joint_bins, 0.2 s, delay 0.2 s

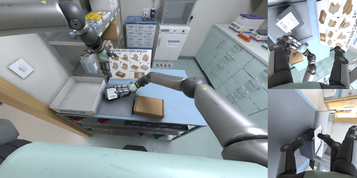R joints 74 7 -111 52 -25 54 44, 538 143 932, -38 80 -47, -19 43 88, 30, tips 0 -25 145, 23 100 132, 0 23 147, -23 103 129. L joints 126 43 -118 106 -62 9 -40, 612 196 1180, 36 -16 -92, 89 -22 39, 126, tips 0 76 145, 23 -74 147, 0 -74 147, -23 -75 146. Torso joints 827. Base. Head 5 52. Camera 132 8 1547, 61 5 -79, 8 -100 0

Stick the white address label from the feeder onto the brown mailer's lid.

127 125 130 128 128 124 129 61 128 128 128 128 128 128 128 128 128 128 128 128 128 128 128 128 128 128 128 255 128 128 128 128 128 128 128 128 128 128 128 128 128 128 128 128 128 128
